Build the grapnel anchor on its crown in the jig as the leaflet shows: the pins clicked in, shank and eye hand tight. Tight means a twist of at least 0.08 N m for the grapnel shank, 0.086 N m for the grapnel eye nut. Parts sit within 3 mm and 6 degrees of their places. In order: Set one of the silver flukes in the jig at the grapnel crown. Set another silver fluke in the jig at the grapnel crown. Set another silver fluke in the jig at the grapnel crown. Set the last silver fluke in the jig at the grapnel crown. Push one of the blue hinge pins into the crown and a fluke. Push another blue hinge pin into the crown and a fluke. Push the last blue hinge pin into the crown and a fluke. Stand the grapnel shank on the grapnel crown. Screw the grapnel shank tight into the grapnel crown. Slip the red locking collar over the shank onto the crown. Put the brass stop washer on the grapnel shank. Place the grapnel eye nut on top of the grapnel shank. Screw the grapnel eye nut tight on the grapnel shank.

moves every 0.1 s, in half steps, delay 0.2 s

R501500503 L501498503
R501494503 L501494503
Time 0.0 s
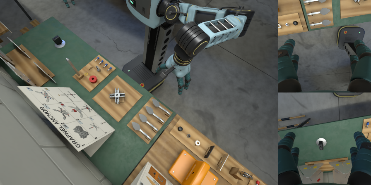C568 R393638462500600500563500422112t519434631i519566631m481566631r481434631e424586532 L535625319500600500437500578112t519566631i519434631m481434631r481566631e594593363

R501482503e500482500 L501482503e500482500
R502464501e500464500 L502464501e500464500
R502448501e501448498 L502446501e498450499
R501440503e501446498 L503438502e497448498
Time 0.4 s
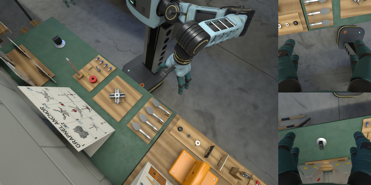C568 R393637462500600500563500422112t519434631i519566631m481566631r481434631e424585532 L535623319500600500437500578112t519566631i519434631m481434631r481566631e594592363

R501442503e501448498 L502442504e498448499
R501444503e501450498 L501446503e498450499
R502452501e500452500 L501452503e498452499
R502456501e500452500 L501456503e500454500
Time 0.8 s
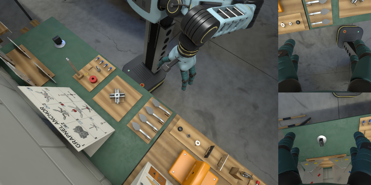C568 R393626462500600500563500422112t519434631i519566631m481566631r481434631e424576532 L535613319500600500437500578112t519566631i519434631m481434631r481566631e593583363

R502466501e497456501 L501464503e503456499
R502478504e497470501 Le503472499
hold
R501498503
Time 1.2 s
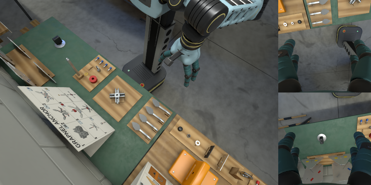C568 R393619462500600500563500422112t519434631i519566631m481566631r481434631e424567532 L535606319500600500437500578112t519566631i519434631m481434631r481566631e593575363

hold
hold
hold
hold
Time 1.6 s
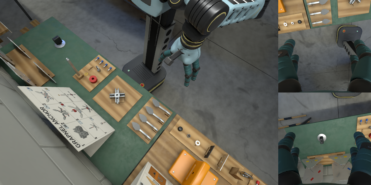C568 R393619462500600500563500422112t519434631i519566631m481566631r481434631e424566532 L535606319500600500437500578112t519566631i519434631m481434631r481566631e594573363

B503505502
B508515506
B515526511
B520535515
L506506485 B524543519
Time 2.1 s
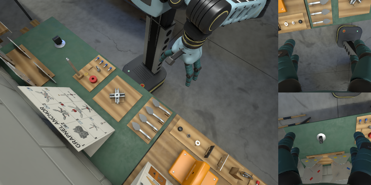C568 R393619460500600499563499423112t519434631i519566631m481566631r481434631e424566529 L536604318500600500436501577112t519566631i519434631m481434631r481566631e595573360

B527550521
B530555523
B531557524
B531557524
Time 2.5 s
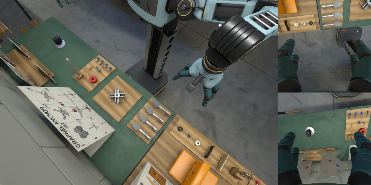C568 R398619431500600500568500426112t519434631i519566631m481566631r481434631e424565503 L548605297500600500432500574112t519566631i519434631m481434631r481566631e604573344

B530555523
B528551522
B525545519
B521537516
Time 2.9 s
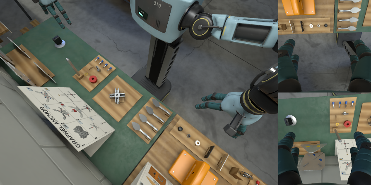C568 R406618395500600500573500431112t519434631i519566631m481566631r481434631e427566469 L565605272500600500427500569112t519566631i519434631m481434631r481566631e618573323

B516528512
B510518508
hold
hold
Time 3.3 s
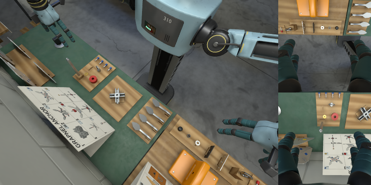C568 R414618370500600501576500435112t519434631i519566631m481566631r481434631e431566446 L579606255500600501424499565112t519566631i519434631m481434631r481566631e628573309

hold
hold
hold
hold
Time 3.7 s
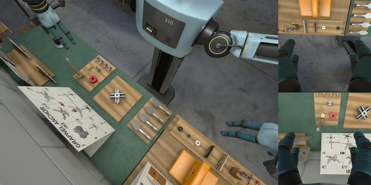C568 R414618369500600500576500435112t519434631i519566631m481566631r481434631e431566443 L580605255500600500424500565112t519566631i519434631m481434631r481566631e629573308

hold
hold
hold
hold
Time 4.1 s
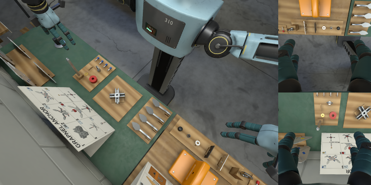C568 R414618368500600500576500435112t519434631i519566631m481566631r481434631e431566443 L580606253500600501424500565112t519566631i519434631m481434631r481566631e629573308

hold
hold
hold
R499500506
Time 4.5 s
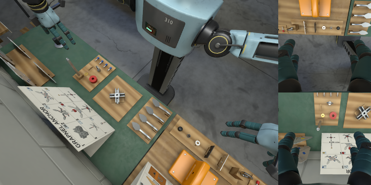C568 R414618368500600500576500435112t519434631i519566631m481566631r481434631e431566443 L580605254500600500424500565112t519566631i519434631m481434631r481566631e629573308

R493504512501502503500
R484510523501504505500e505500512
R474518533502508508500e509500519
R468524544501510510500e512502528
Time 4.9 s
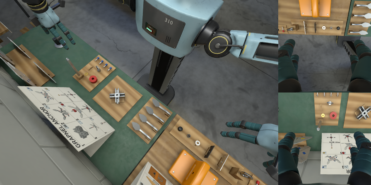C568 R414619369500600500576500435112t519434631i519566631m481566631r481434631e431566443 L580605254500600500424500565112t519566631i519434631m481434631r481566631e629573308

R461532554503512511500e513508533
R458540564505512512500e514512539
R458548572505512512500e517516542
R462558577505512512500e518520545
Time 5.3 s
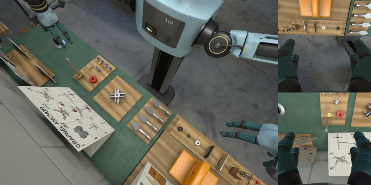C568 R408623375494600501572505431112t519434631i519566631m481566631r481434631e433567448 L580605254500600500424500565112t519566631i519434631m481434631r481566631e629573308

R469568577503512511500e518526548
R479582576504510509500e516532544
R489592575506508506500e513536540
R501602570505508503500e513540538
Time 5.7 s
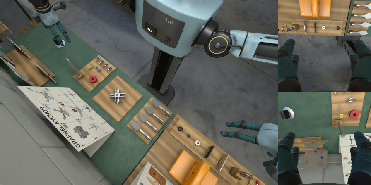C568 R400633388488599504566511426112t519434631i519566631m481566631r481434631e436571457 L580605254500600500424500565112t519566631i519434631m481434631r481566631e629573308

R514610564504506500500e512542535
R528614556504504498500e510548531
R539614548505500496500e506548525
R550610537503496495500e504548521
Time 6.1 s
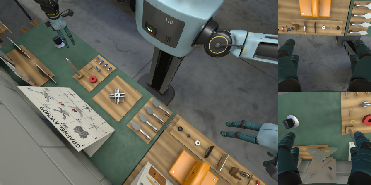C568 R399651400486599506562513423112t519434631i519566631m481566631r481434631e439578464 L580605254500600500424500565112t519566631i519434631m481434631r481566631e629573307

R559604525500494493500e505546519
R568596514498492492500e502544513
R572588508496490491500e500542507
R575576502494488490500e501538505
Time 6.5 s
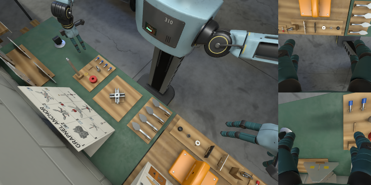C568 R407671407489599507564513424112t519434631i519566631m481566631r481434631e440586468 L580605254500600500424500565112t519566631i519434631m481434631r481566631e629573307

R573566499494488490500e502534508
R568554496494488490500e500528504
R562544493495488493500e497526501
R552534494495490493500e499522502
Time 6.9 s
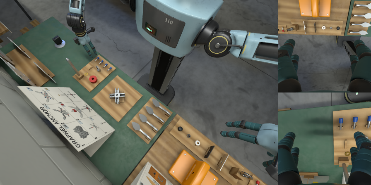C568 R420686408495600504569507428112t519434631i519566631m481566631r481434631e440593470 L580605254500600500424500565112t519566631i519434631m481434631r481566631e629573307

R542526495496492495500
R532518498496494495500
R521510500
R509504501
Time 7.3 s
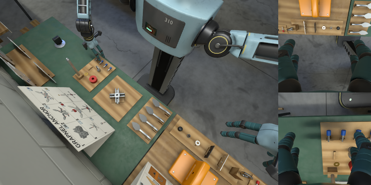C568 R430693406499600501574502433112t519434631i519566631m481566631r481434631e440597470 L580605254500600500424500565112t519566631i519434631m481434631r481566631e629574307

hold
hold
hold
hold
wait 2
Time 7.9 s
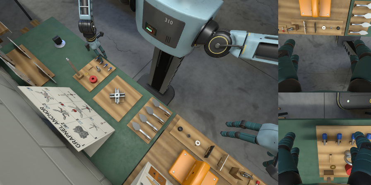C568 R432694406500600500575500434112t519434631i519566631m481566631r481434631e439597470 L580605254500600500424500565112t519566631i519434631m481434631r481566631e629574307

R501498503
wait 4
L502508501
L503526499501504498500
L501554498502508497500
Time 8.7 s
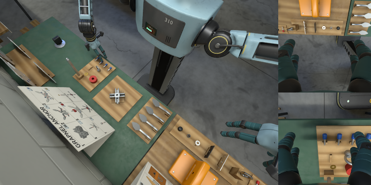C568 R432694406500600500575500434112t519434631i519566631m481566631r481434631e440597470 L580605254500600500424500565112t519566631i519434631m481434631r481566631e629574307

R502500501 L497586498506514494500e506536485
L489616503507520492500e506552478
L478638510509530493500e504564474
L461656523509540493500e497568470
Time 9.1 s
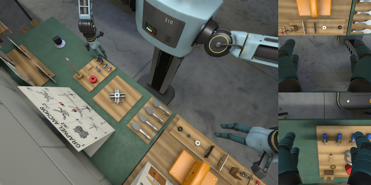C568 R432694406500600500575500434112t519434631i519566631m481566631r481434631e440597470 L580616253503600503427500569112t519566631i519434631m481434631r481566631e630577306

L441666542509552493500e487574462
L422666561505564496500e479576457
L406658582503574499500e466574455
L395644601502582504500e461572456
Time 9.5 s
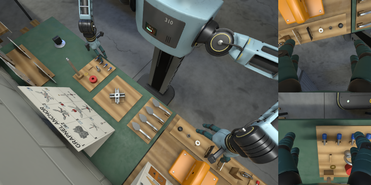C568 R432694406500600500575500434112t519434631i519566631m481566631r481434631e440597470 L572645258509599507448499585112t519566631i519434631m481434631r481566631e629589300

L392626620501586505500
L398606630501588510500e447564460
L411584636500588512500e444530458
L429564632501584514500e442510461
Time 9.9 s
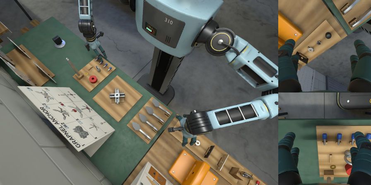C568 R432694406500600500575500434112t519434631i519566631m481566631r481434631e440597470 L553671276511599503496497600112t519566631i519434631m481434631r481566631e622603292

L449546623502578513500e446504466
L467534608503566511500e453502473
L481522588503554511500e462502482
L491514567502540508500e470500487
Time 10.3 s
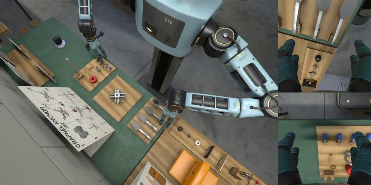C568 R432694406500600500575500434112t519434631i519566631m481566631r481434631e440597470 L540683298505600499546499589112t519566631i519434631m481434631r481566631e612608285

L496508542501526505500
hold
hold
L502500501
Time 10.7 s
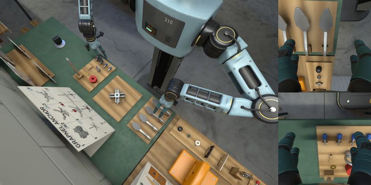C568 R432694406500600500575500434112t519434631i519566631m481566631r481434631e440597470 L538685309500600499566501575112t519566631i519434631m481434631r481566631e606608282

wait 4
L503500502
hold
hold
hold
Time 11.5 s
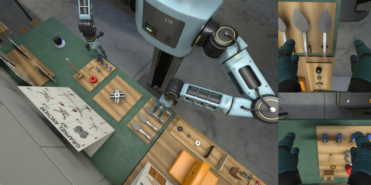C568 R432694406500600500575500434112t519434631i519566631m481566631r481434631e440597470 L538685310500600499566500575112t519566631i519434631m481434631r481566631e606609282

Rt500504500i500495500m500495500r500504500 L500514500502500501500t500495500i500505500m500505500r500495500
Rt500512500i500488500m500488500r500512500 L500530500t500488500i500512500m500512500r500488500
Rt500512500 L502538501t500488500i500512500m500512500r500488500
Rt500511500i500489500m500489500r500511500 L503536502t500489500i500511500m500511500r500489500
Rt500511500i500489500m500489500r500511500 L503522502500500500500t500489500i500511500m500511500r500489500
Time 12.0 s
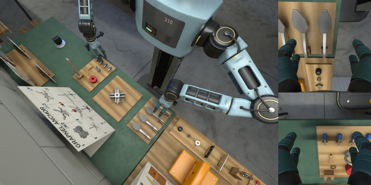C568 R432694406500600500575500434106t519439631i519561632m481561632r481438632e440597470 L538688310500600500566500575106t519561631i519439631m481439631r481561631e605609282

Rt500511500i500489500m500489500r500511500 L503510502t500489500i500511500m500511500r500489500
Rt500511500i500489500m500489500r500511500 Lt500489500i500511500m500511500r500489500
Rt500511500i500489500m500489500r500510500 Lt500489500i500511500m500511500r500489500
Rt500511500i500489500m500489500r500511500 Lt500489500i500511500m500511500r500489500
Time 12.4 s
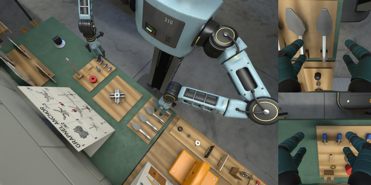C568 R432694406500600500575500434077t519454631i519548632m481548632r481452632e440597470 L538693310500600500566500575077t519546631i519452631m481452631r481548631e604611282

Rt500511500i500489500m500489500r500511500 Lt500488500i500511500m500511500r500489500
Rt500512500i500489500m500489500r500511500 L502500501t500488500i500512500m500512500r500488500
Rt500512500i500488500m500488500r500512500 Lt500488500i500512500m500512500r500488500
Ri500487499m500487499r500513499 Lt500494500i500512500m500512500r500488500
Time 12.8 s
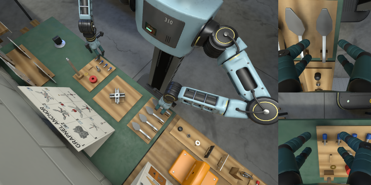C568 R432694406500600500575500434052t519467632i519535632m481535632r481464632e440597470 L538693310500600500566500575051t519532631i519465632m481465632r481535632e604611282

Rt500506499i500494499m500494499r500508499 Lt500495499i500506499m500506499r500494499
Ri500494500m500494500r500506500
Rt500503499i500496499m500496499r500504499 Lt500494499i500507498m500507498r500493498
Rt500509497i500487496m500487496r500513496 Lt500501500i500501500m500501500r500499500
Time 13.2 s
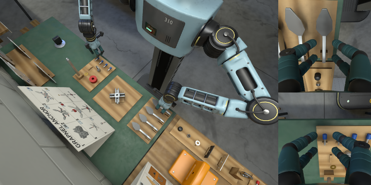C568 R432694406500600500575500434027t519479631i519523631m481523631r481477631e440597470 L538693310500600500566500575028t519522631i519477631m481477631r481523631e604611282

Rt500503500i500495499m500495499r500505499 Lt500496499i500508498m500508498r500492498
Rt500498501i500501501m500501501r500499501 L502502501t500502501i500499501m500499501r500501501
L502514501
Rt500497501 L500530500
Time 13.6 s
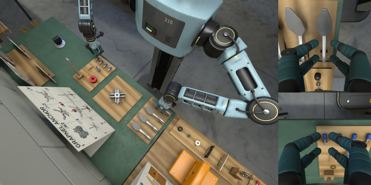C568 R432694406500600500575500434012t519486629i519514629m481514629r481486629e440597470 L538693310500600500566500575022t519519630i519481630m481481630r481519630e604611282

L500540500t500501500
L501544498
L502542501
L502536501
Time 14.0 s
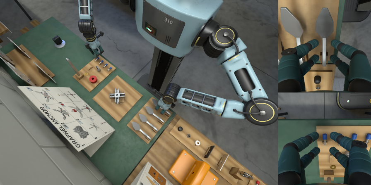C568 R432694406500600500575500434021t519481631i519518631m481518631r481482631e440597470 L538697310500600500566499575024t519520631i519480631m481480631r481520631e603613281

L502522501
L502510501
hold
hold
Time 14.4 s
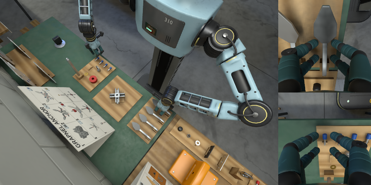C568 R432694406500600500575500434021t519481631i519519631m481519631r481481631e440597470 L538704310500600501566499575024t519520631i519480631m481480631r481520631e601616281

hold
Lt500495500i500505500m500505500r500495500
hold
Lt500495500i500505500m500505500r500495500
Lt500495500i500505500m500505500r500495500
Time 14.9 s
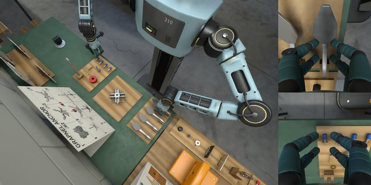C568 R432694406500600500575500434021t519481631i519519631m481519631r481481631e440597470 L538704310500600500566500575020t519518631i519482631m481482631r481518631e601616281

Lt500495500i500505500m500505500r500495500
Lt500495500i500505500m500505500r500495500
Lt500500499i500506500m500505500r500495500
Lt500498499i500503499m500502499r500498499
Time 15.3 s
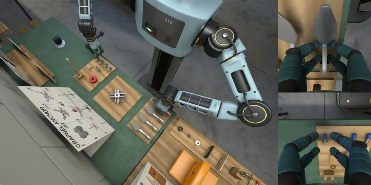C568 R432694406500600500575500434021t519481631i519519631m481519631r481481631e440597470 L538704310500600500566500575009t519512631i519487631m481487631r481512631e601616281

Lt500488495i500517492m500516492r500484492
L502500501500502500500t500478489i500529482m500529482r500470482
Lt500473484i500537473m500537473r500463473
Lt500475485m500536474
Lt500481489i500530480m500530481r500470481
